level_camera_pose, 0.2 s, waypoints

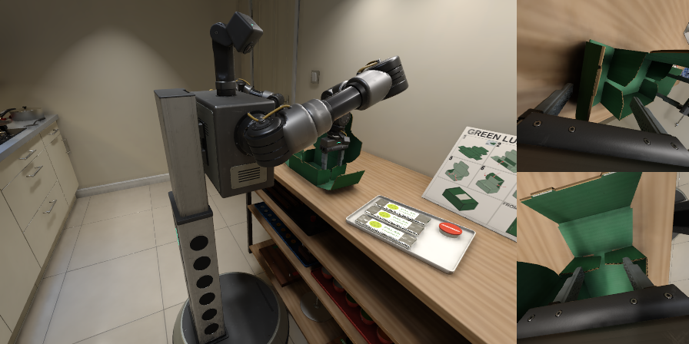R 308 411 958, 1 100 1, -91 2 -41, 70. L 185 430 1223, 26 77 -59, 32 -64 -70, 103. Base. Camera 499, -1 42 91, 100 1 0
R577603489501600501409502459070 L546608556526577441532436430103 B500500500

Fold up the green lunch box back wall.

R577606489501600500409501459072 L548610554526577441532436430103
